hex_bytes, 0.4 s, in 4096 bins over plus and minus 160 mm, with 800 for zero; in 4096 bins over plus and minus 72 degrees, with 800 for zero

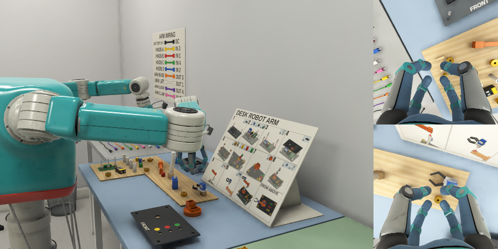R 20 362 1121, 10 98 16, -10 17 -98, 25, tips 0 -19 123, 19 0 123, 0 19 123, -19 0 123. L -161 326 1522, 20 98 9, 72 -8 -69, 26, tips 0 20 123, 19 0 123, 0 -19 123, -20 0 123. Base. Camera 450, 0 19 98, 100 1 0

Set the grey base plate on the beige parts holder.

7D049083387782D9C1CB5800800800800800800800800800800800800AAFA759917BA877645CB0800800800800800800800800800800800800800800800
